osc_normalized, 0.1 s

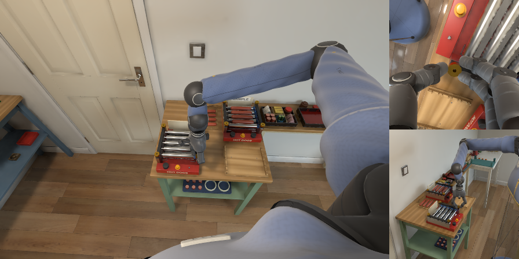R 544 -188 120, -1 0 -100, 100 -6 -1, 18, tips 0 -22 176, 15 18 177, -15 18 177. Base. Head -19 51. Camera 129 -32 870, 59 -20 -78, -33 -94 0

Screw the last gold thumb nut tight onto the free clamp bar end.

[0.003, -0.010, 0.000, -0.001, -0.009, 0.193, 0.81, 0.000, 0.000, 0.000, 0.000, 0.000, 0.000, 0.000, 0.000, 0.000, 0.000, 0.000, 0.000, 0.000, 0.000]
